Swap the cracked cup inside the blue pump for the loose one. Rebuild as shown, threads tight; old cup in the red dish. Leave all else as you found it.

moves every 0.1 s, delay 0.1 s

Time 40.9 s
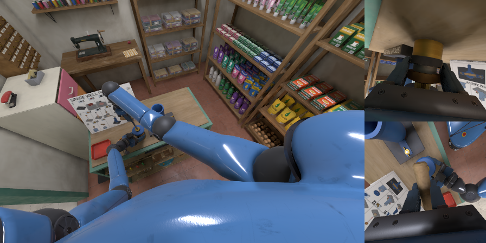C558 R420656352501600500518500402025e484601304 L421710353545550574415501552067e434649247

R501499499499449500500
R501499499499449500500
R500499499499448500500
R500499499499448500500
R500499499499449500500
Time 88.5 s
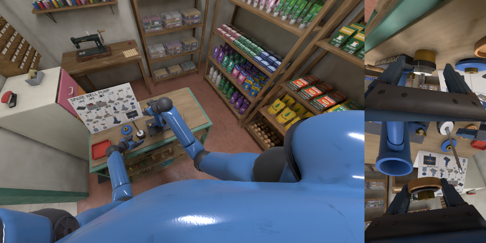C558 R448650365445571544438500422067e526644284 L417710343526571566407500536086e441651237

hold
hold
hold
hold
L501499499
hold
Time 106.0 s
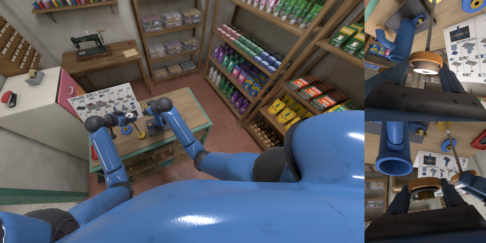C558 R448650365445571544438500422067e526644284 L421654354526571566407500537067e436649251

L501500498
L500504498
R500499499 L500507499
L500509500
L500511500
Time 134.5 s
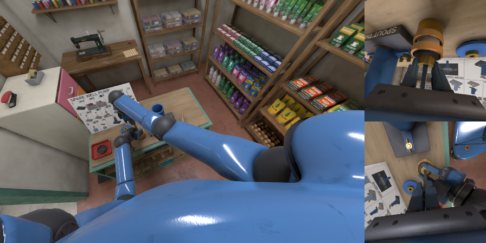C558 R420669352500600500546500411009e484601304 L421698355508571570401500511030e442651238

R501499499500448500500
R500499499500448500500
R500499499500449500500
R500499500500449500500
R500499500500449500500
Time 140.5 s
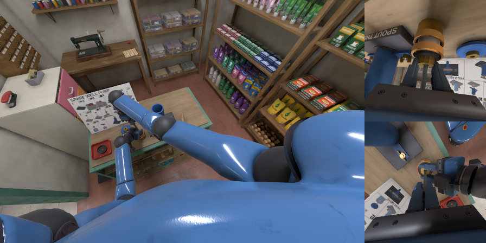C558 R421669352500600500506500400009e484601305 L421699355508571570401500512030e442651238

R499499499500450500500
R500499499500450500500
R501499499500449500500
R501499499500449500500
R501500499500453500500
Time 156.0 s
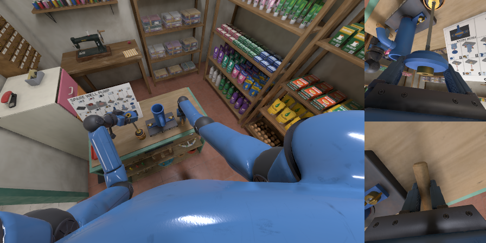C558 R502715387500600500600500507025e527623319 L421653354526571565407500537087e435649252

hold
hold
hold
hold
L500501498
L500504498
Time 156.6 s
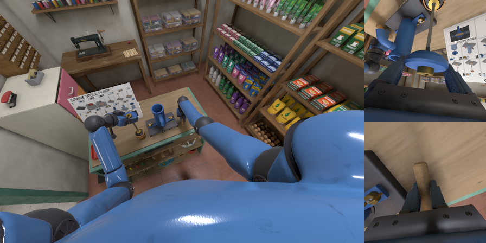C558 R502715387500600500600500507025e527623318 L421653354526571565407500537087e435649251

L501507499
L501508499
L500507499
L500504499
L500502499
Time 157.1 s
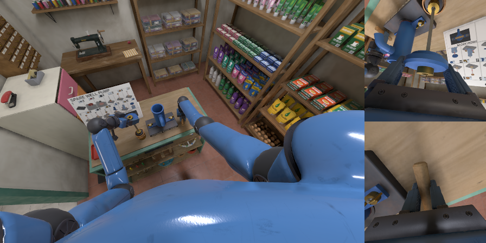C558 R502715387500600500600500507025e527623318 L421658354526571565407500537087e436649249

hold
hold
hold
L500501498
L500506498
L501510499
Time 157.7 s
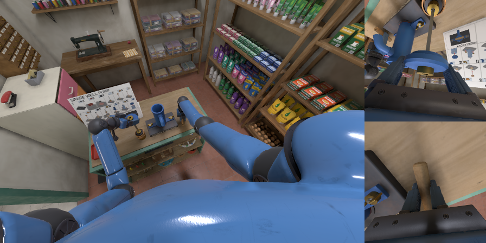C558 R502715387500600500600500507025e527623318 L421660354526571565407500537087e437649249

L501512499
L500517499
L500524499
L500530498
L500534498
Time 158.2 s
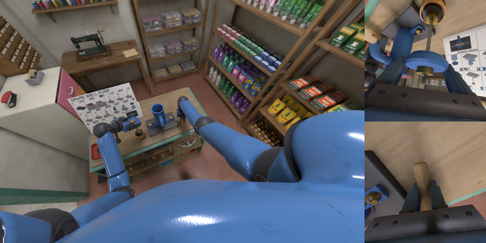C558 R502715387500600500600500507025e527623318 L421670354526571565407500537087e438650246

L500536499
L500535498
L501529498
L500521498
L500513499
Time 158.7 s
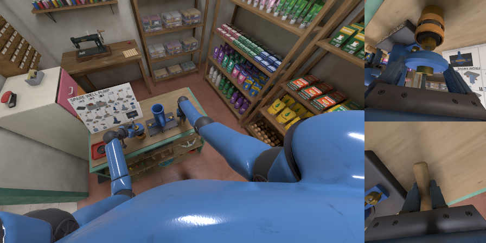C558 R502715387500600500600500507025e527623318 L421690354526571565407500537087e439651243

L500507499
L500502499
L500499499
hold
hold
L501499499500500500510
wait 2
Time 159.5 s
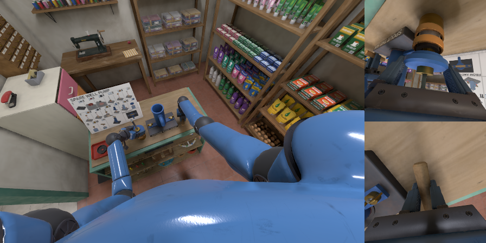C558 R502715387500600500600500507025e527623319 L421695354526571565407500537087e439651243

L500499499
hold
hold
R500495500 L499501497
R500488500 L497500492
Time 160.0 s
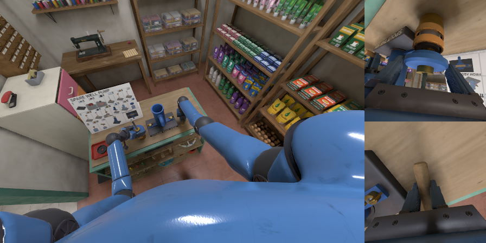C558 R502715387500600500600500507025e527623319 L421695354526571566407500537094e439651243

R500475500 L494501483501501500500
R499461501 L490504474502502499500
R496452504 L489510473505503497500
R491450508500499500500 L490516482509506496500
R488450512 L492522491510508495500
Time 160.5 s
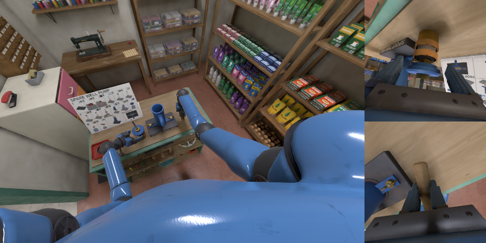C558 R501696389500600501600500507025e528628314 L417698344531566568409501541094e441652237

R486451515499498500500 L494525496511508494500
R485452515 L496521499510507495500
R484451514500498500500 L497515499507505497500
R481452510500497500500 L498507499504503498500
R476455505500496500500 L500502498
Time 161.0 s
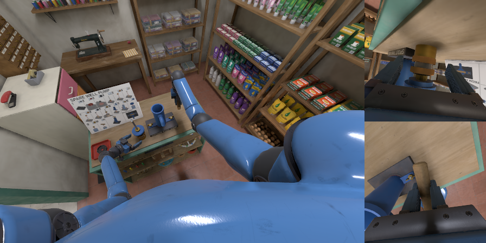C558 R493669395500600500599500511025e524619320 L414709341545551574414500552094e437651240

R468462498500494500500
R460471491500491500500
R455481485500490500500 L500500500
R453488481500490500500
R453492478500490500500
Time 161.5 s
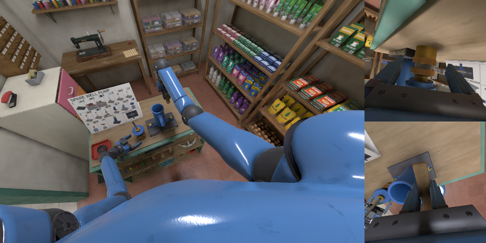C558 R472653392500600500597500526025e512609324 L414709342545550574415500552094e436651241

R454493476500489500500
R456494473500489500500
R458495470500489500500
R459496467500489500500
R461498465500489501500
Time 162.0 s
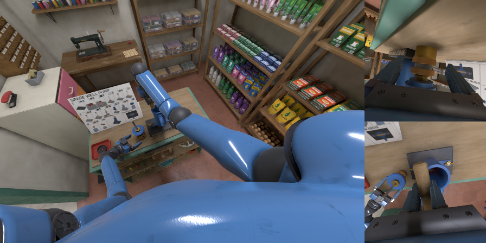C558 R447650377501600500589499545025e499604318 L414709342545550574415500552094e436651241

R462499464499489501500
R463498463499489500500
R464497465500489500500
R467498468500490500500
R475500475500492500500
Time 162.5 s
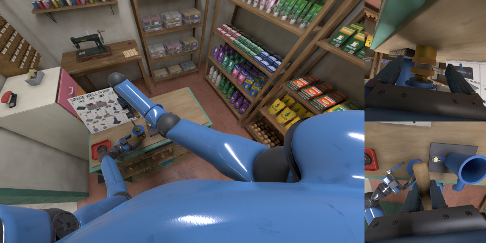C558 R426650358500600500578500563025e488603308 L414709342545550574415500552094e436651241

R485504485500495501500
R494505494500498501500
R499502498
R500500500
hold
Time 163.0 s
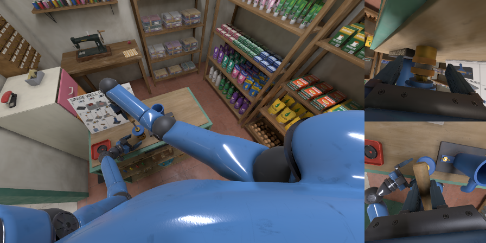C558 R420651352500600500573500568025e484601304 L414709342545550574415500552094e436651241

hold
R500499500 L502500504
L506500509
R501501501 L509500513
R501503501 L510501515
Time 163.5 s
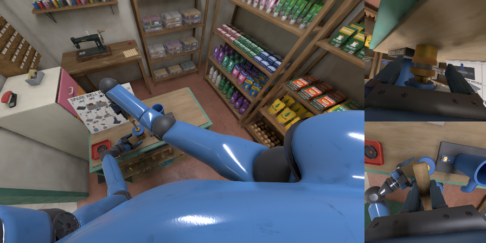C558 R420651352500600500573500568025e484601305 L416709345545550574415500552094e435650242

R501506500 L510501517
R500507499 L510500516
R500507499 L508500513
R500507500 L506500510
R500506500 L503500505
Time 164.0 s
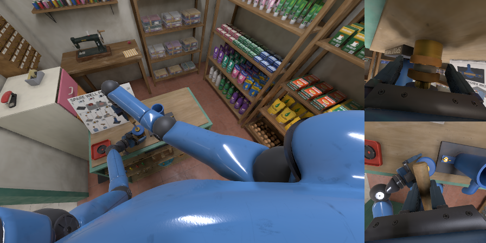C558 R420655352500600500573500568025e484602304 L421710353545550574415500552094e434650247

R500504500
hold
hold
hold
hold
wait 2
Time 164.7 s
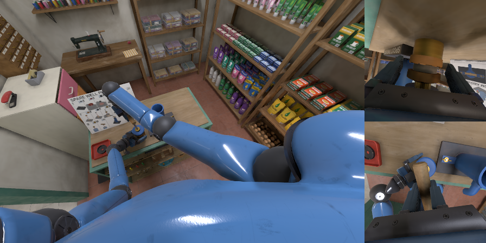C558 R420656352500600500573500568025e484602305 L421710354545550574415500552094e434649248

L500500501
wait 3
R500501500500500500510 L500500500500500500460
R500501500500500500506 L500500500500500500460
L500500500500500500460
hold
L500500500500500500460
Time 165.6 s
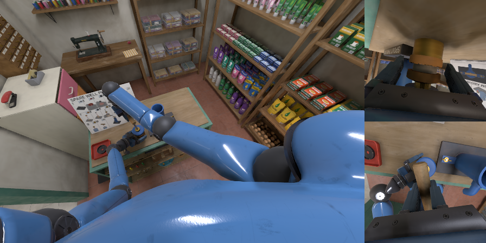C558 R420656352500600500573500568025e484601305 L421710354545550574415500552084e434649248

L500500500500500500460
L500500500500500500490
L500500500500500500490
R500500500500512500469 L500500500500500500490
R500500500500533500500
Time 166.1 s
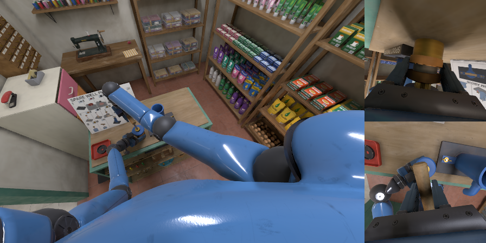C558 R420656352500600500575500566026e484602305 L421710354545550574415500552068e434649248

R500500500500547500500
R500500500500551500500
R500500500500551500500
R500500500500551500500
R500500500500551500500
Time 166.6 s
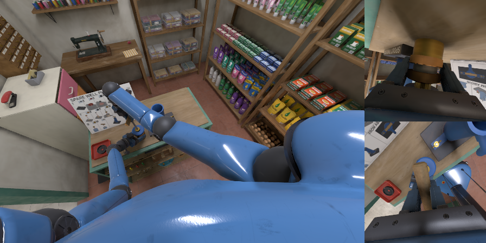C558 R420656352500600500599500483025e484602305 L421710354545550574415500552067e434649248

R500500500500552500500
R500500500500552500500
R500500500500551500500
R499500500500551500500
R499500500500552500500
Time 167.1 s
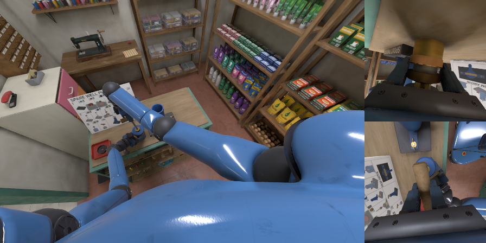C558 R420656352500600500540500409025e484602305 L421710354545550574415500552067e434649248

R499500500500552500500
R500500500500551500500
R500500501500551500500
R500500501500552500500
R500500501500552500500
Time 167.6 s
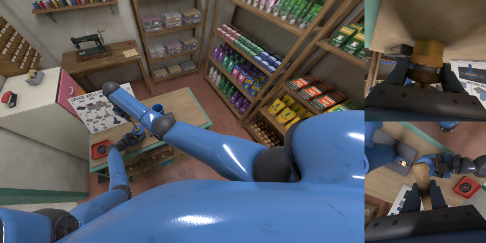C558 R420656352500600500446500416025e484602305 L421710354546550574415501552067e434649248

R500500500500551500500
R500500500500551500500
R500500501500552500500
R500500501500552500500
R500500501500551500500
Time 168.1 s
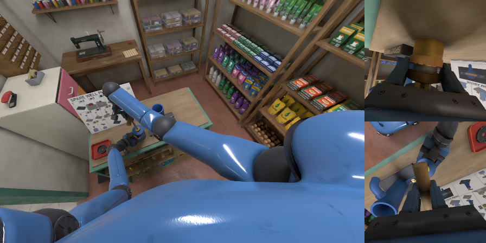C558 R420656352500600500400500499025e484602305 L421710354546550574415501552067e434649248

R500500501500551500500
R500500501500552500500
R500500501500552500500
R500500500500552500500
R500500500500551500500
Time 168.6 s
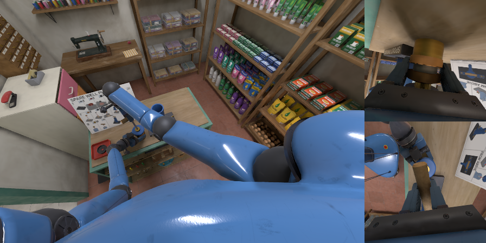C558 R420656352500600500444500583025e484601305 L421710354546550574415501552067e434649248

R500500500500551500500
R500500501500551500500
R501500501500552500500
R501500500500540500500
R500500500500518500500
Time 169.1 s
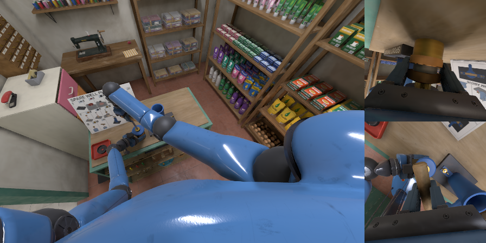C558 R420657352500600500536500593025e484602305 L421710354545550574415500552067e434649248

R500500500500504500500
hold
hold
R501500500500500500531
hold
hold
